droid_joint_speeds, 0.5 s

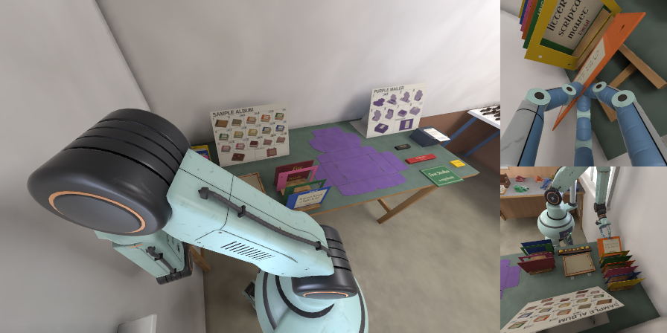R joints -44 35 136 -109 60 -6, 411 152 118, 77 -33 -54, -49 22 -84, 0, tips 0 -10 146, 5 4 146, -6 3 146. Torso joints 302. Base. Head -43 50. Camera 27 157 731, 47 -45 -76, -69 -73 0

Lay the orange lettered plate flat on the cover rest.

[-0.12, 0.16, -0.03, 0.06, 0.05, 0.14, 1.00, 0.000, -0.010, 0.006, 0.013, 0.006, 0.010, -0.013, 0.007, 0.011, 0.000, 0.000, 0.000, 0.000, 0.00, 0.00]
